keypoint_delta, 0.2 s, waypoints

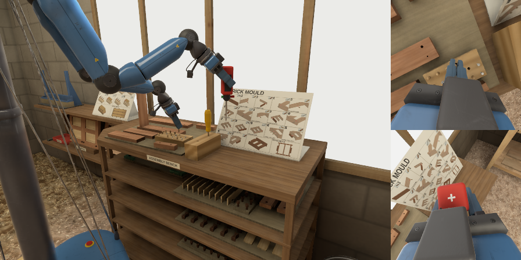R 129 121 993, 69 72 6, 8 0 -100, 46. L -98 365 1254, 39 91 15, 36 0 -93, 6. Base. Camera 455, -1 30 95, 100 3 0

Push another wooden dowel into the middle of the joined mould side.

R499499512512498463491498482 L481488526497500507501500495 B500500500
